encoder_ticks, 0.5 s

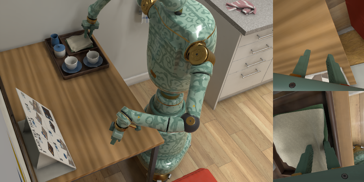R joints 19 88 -67 70 135 -31 -123, 282 -671 813, 26 -1 -97, -97 1 -26, 24. L joints 50 46 -57 94 86 -88 26, 508 248 891, 21 -17 -96, 64 77 0, 35. Torso joints 384. Base. Camera 939 1129 2301, -36 -58 -73, -88 46 6
2259,3045,1285,2843,3581,1690,654,24,2613,2569,1399,3123,3026,1044,2345,35,384,0,0,2048

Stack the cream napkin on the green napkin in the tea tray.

2253,3129,1283,2926,3603,1694,664,24,2613,2569,1399,3123,3026,1044,2345,35,384,0,0,2048
